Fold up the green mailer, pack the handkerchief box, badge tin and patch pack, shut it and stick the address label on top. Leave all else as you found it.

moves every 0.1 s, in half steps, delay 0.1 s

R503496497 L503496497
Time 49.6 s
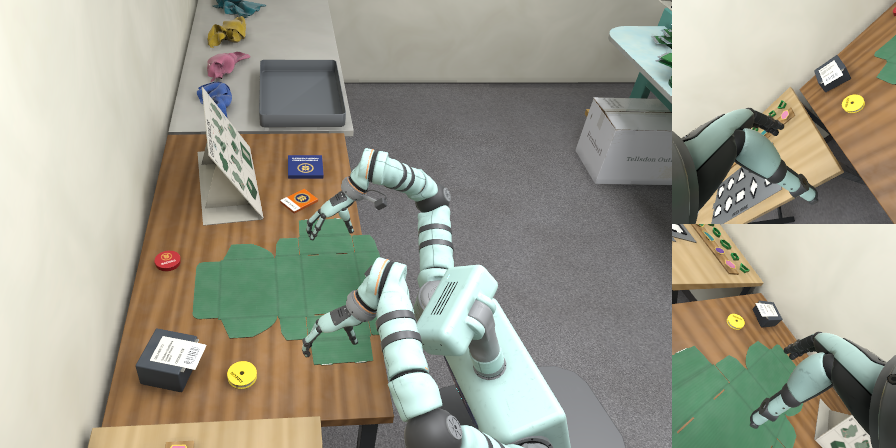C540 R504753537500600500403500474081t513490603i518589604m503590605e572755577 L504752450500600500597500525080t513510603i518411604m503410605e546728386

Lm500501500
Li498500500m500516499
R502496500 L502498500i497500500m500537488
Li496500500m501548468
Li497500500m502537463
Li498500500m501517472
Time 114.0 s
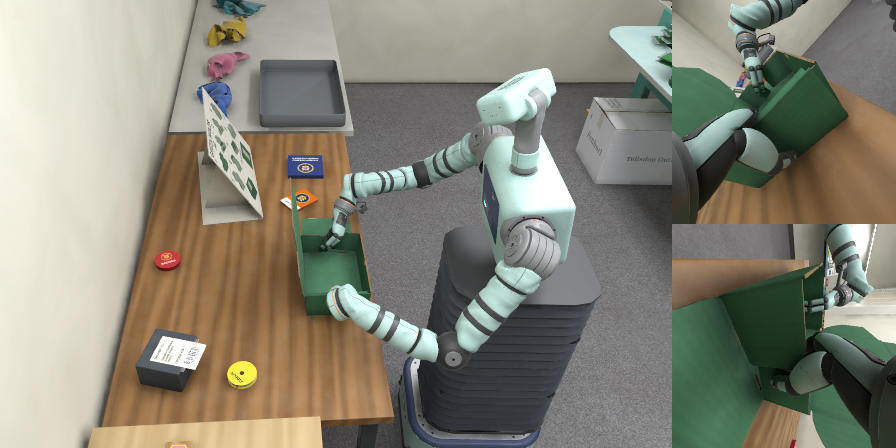C540 R502812597446584494504495400003t513532604i517548605m503548605e576794666 L510822536497599513518514403004t513466602i517450604m504448604e579802488

R511448512493510467500t500491500i500509500m500509500 L502524500t501493498
R506456511491510469500t500490500i500510500m500510500 Li500506498
R503458512491512469500t500491500 Lt501494498i500505498
R503458514491512469500m500504500
R503460514491512469500
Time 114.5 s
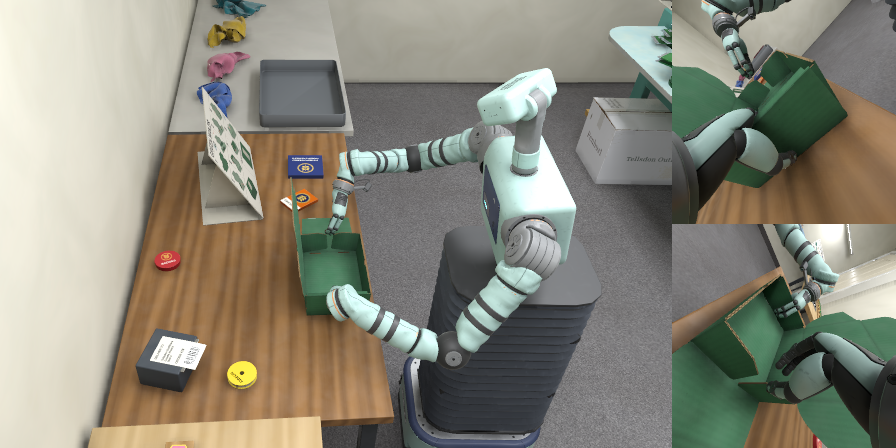C540 R504801600470595492492489401023t513522604i517557605m503557605e569783671 L510822536497599514518514403005t513466602i518450604m504448604e579802488

R501460514491512469500
R501462514493512469500e481470508
R503464512494512471500e485472505
R502476508494508483500
R500490502497502495500i501501500
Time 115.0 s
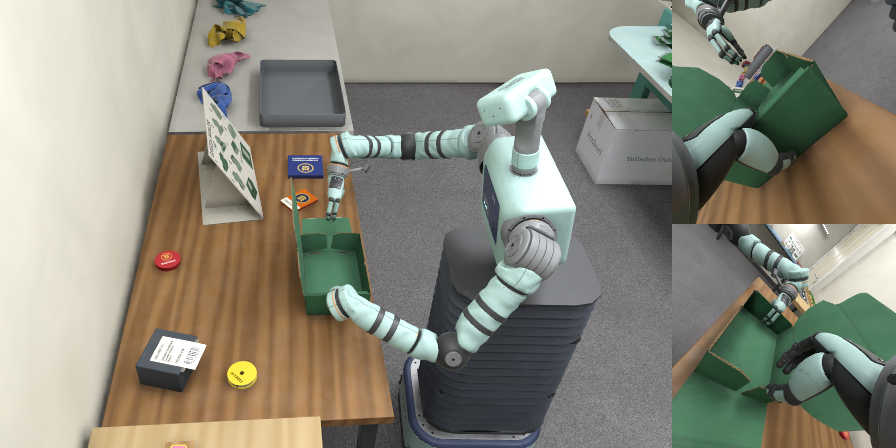C540 R506792604496599487478486403025t513520604i517558605m503558605e565775674 L510822536497599514518514403005t513466602i518450604m504448604e579802488

hold
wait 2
Lt501494498
R498500498
R496500499
hold
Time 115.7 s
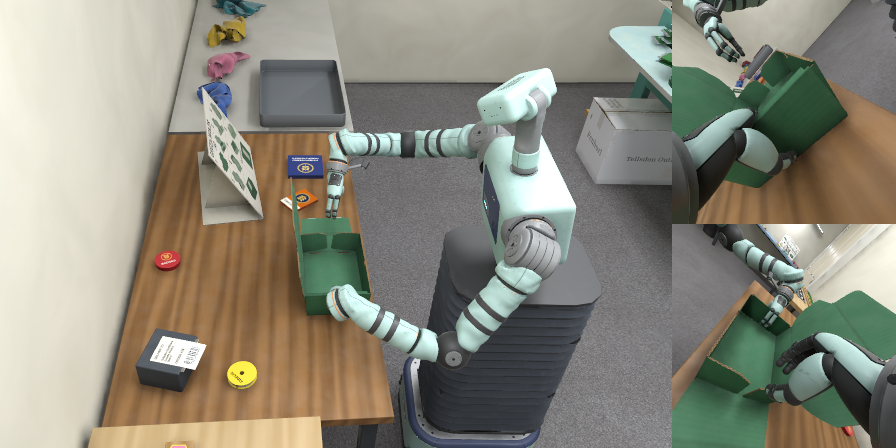C540 R506792604497599486477486404026t513520604i518559605m503558605e565775674 L510823536497599514518514403005t513466602i518450604m504448604e579802488

hold
hold
L502526500
L502528500
hold
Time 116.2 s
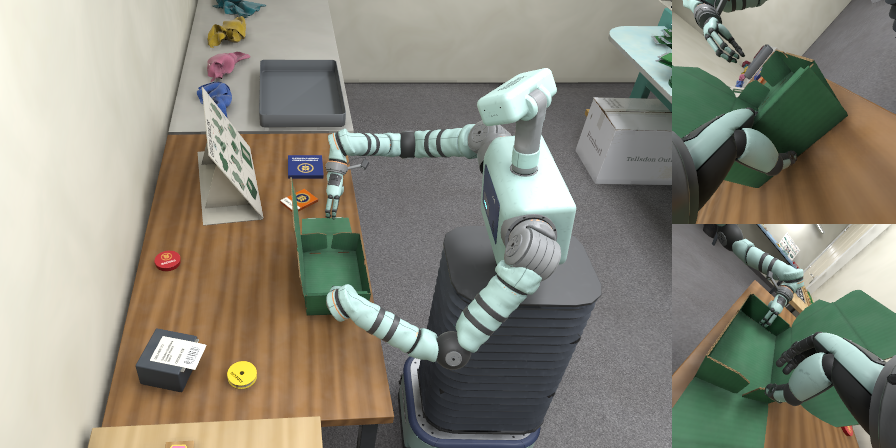C540 R506791604497599486477486404026t513520604i518559605m503558605e565775674 L510823536497599514518514403005t513467602i518450604m504448604e579802488

hold
hold
L502530498
L502534498
hold
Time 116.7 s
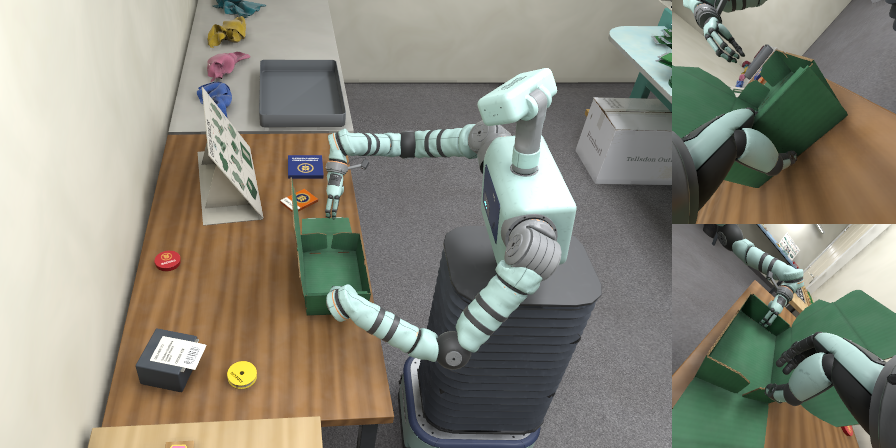C540 R506791604497599486477486404026t513520604i518559605m503558605e565775673 L510823536497599514518514403005t513467602i518450604m504448604e579802488

hold
hold
L498500498500500500500
hold
hold
hold
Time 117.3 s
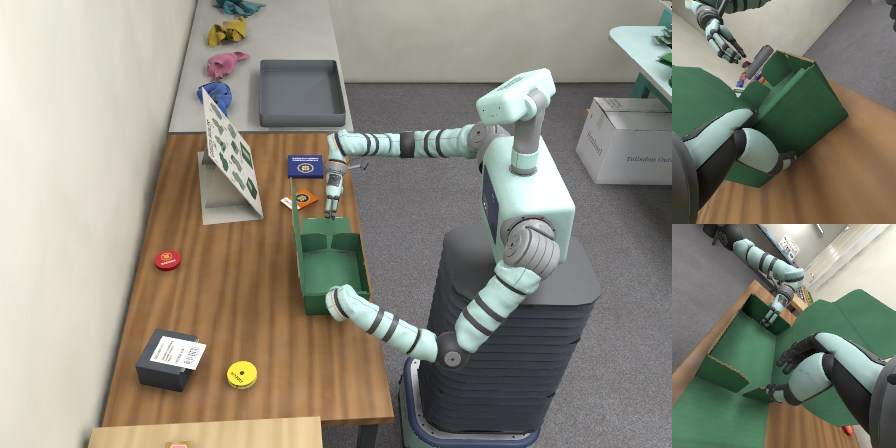C540 R505792604497599486477486404026t513520604i518559605m503558605e565775674 L509822536497599514518514403005t513467602i518450604m504448604e579802488

hold
hold
L502498500500500500500
hold
hold
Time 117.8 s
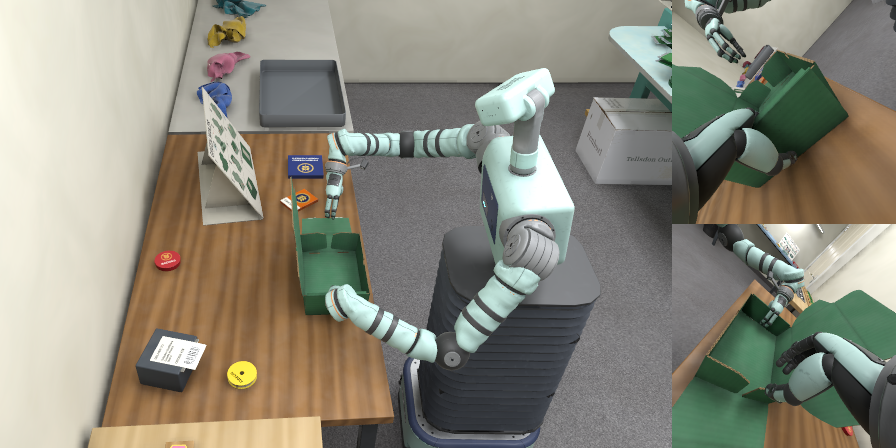C540 R506792604497599486477486404026t513520604i518559605m503558605e565775674 L509822536497599514518514403006t513467602i518450604m504448604e579802488

hold
Li499505499
Lt500497499i500502500m500501500
Lt500501500i501500500m500499500
Li500499500
Lt500502500i500498500m500498500
Lt500502500i500498500m500498500
Lt500504500i500496500m500496500
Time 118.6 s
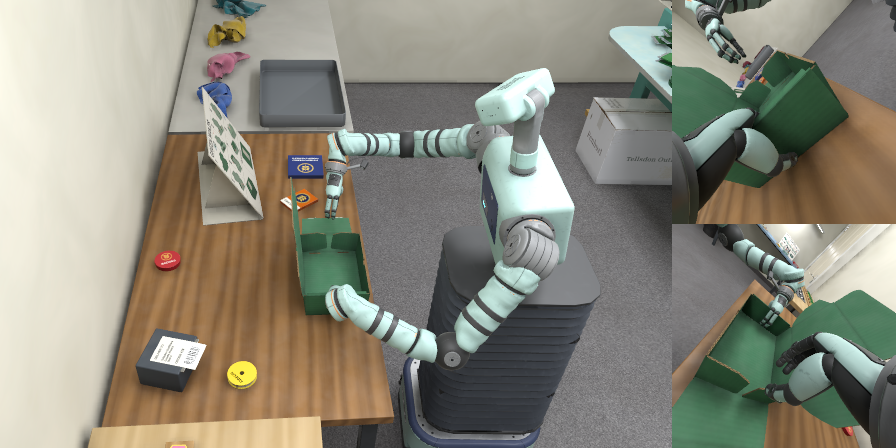C540 R506792604497599486477486404026t513520604i518559605m503558605e565775674 L509822536497599514518514403011t512470603i518447604m504445605e579802488

hold
Lt500506501m500498500
Lt500506501i500498500m500499500
Lt500506501
Lt500505501i500498501m500499501
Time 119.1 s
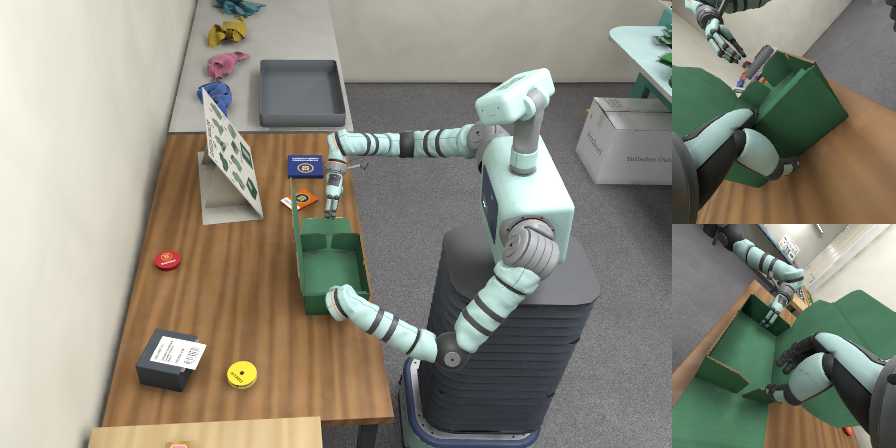C540 R506792604497599486477486404026t513520604i518559605m503558605e565775674 L509822536497599514518514403021t512476604i518443605m504442605e579802488

hold
L502502502487500497500
L505508503470498494500
L505500505464500493500
L504488507466500493500t501499501i500502500
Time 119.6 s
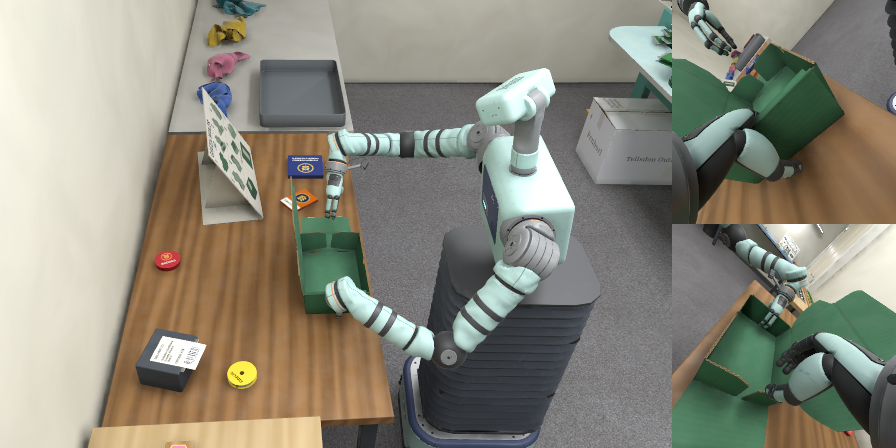C540 R506792604497599486477486404026t513520604i518559605m503558605e565775674 L510822536500600497519497402026t512479604i518441606m504441606e575799487

L501484506474500495500t501495501i500506500
Lt500495500
Lt500494500i500506500
Lt500494500i500507500
Lt500495500i500507500
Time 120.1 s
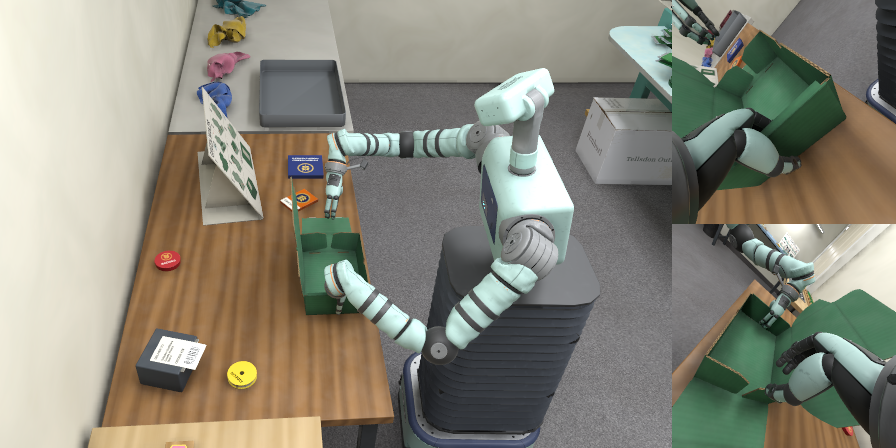C540 R506792604497599486477486404026t513520604i518559605m503558605e565775674 L510820537503599486518486403016t513473605i518448606m504441606e571796487

Lt500494500i500507500
Li500501499
Lt501491497i499507497m500504499
Lt502481492i499513494m500507498
Lt503473486i498520491m500510496
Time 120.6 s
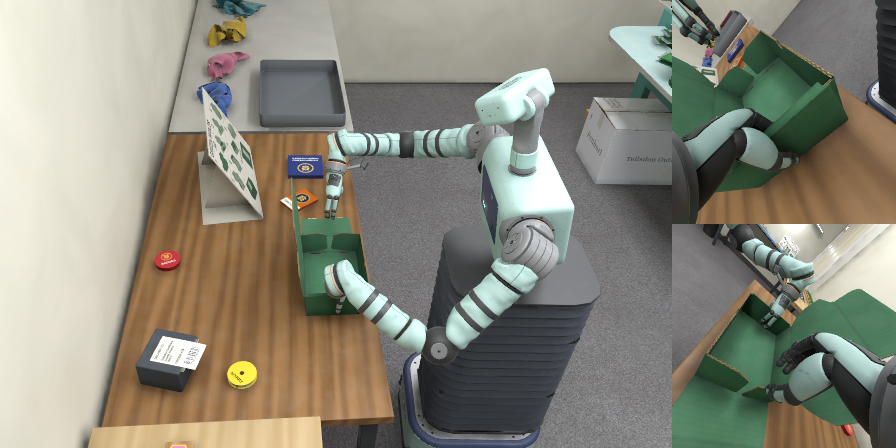C540 R506792604497599486477486404026t513520604i518559605m503558605e565775674 L510821537503599486518486403006t513468604i519451606m504446604e571796487

hold
L502496500i497522490m500505498
hold
L502496498
L501496496507500503500
L503496495519500504500
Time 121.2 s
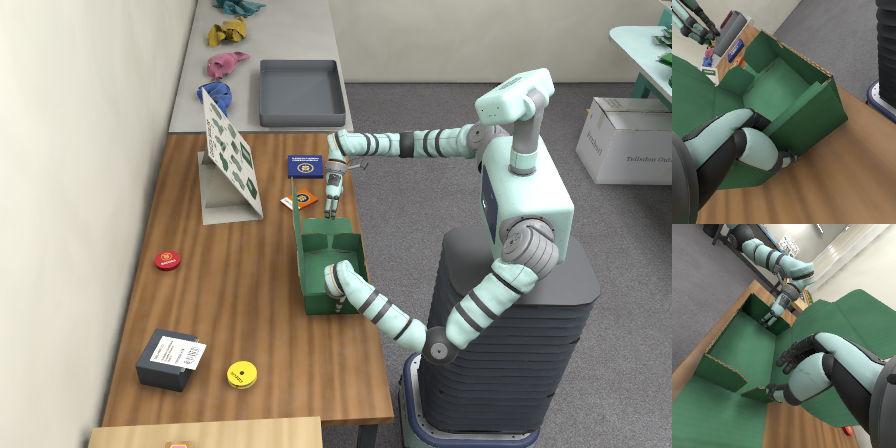C540 R506792604497599486477486404026t513520604i518559605m503558605e565775674 L510820536502599489519488402004t513467604i519452606m504449603e572796486

L503496495526500505500
L503496495526500505500e524522507
L503496495526500507500
L503496495526500507500
L503496495519500504500
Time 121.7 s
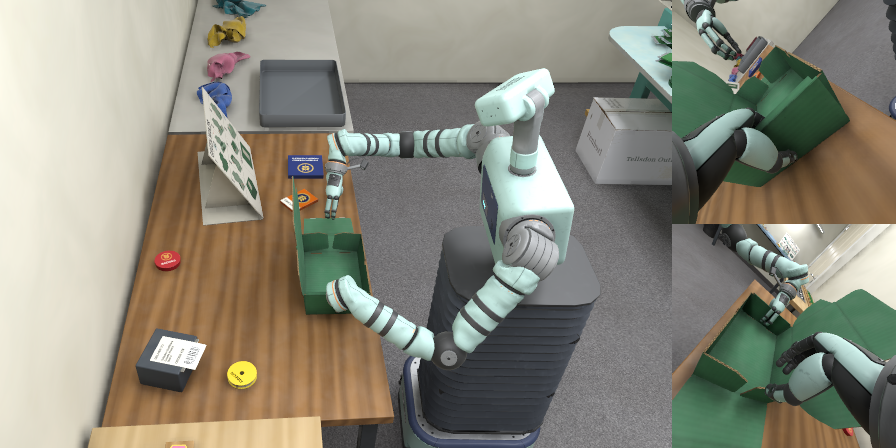C540 R506792604497599486477486404026t513520604i518559605m503558605e565775674 L510820536497599513519514403004t512466603i519451606m504448604e579802487

Lt504478489i497523488m500506497
hold
hold
L502508502498502498500t505480491i497520491
L502520502494502499500t504483493i497518492m500505498
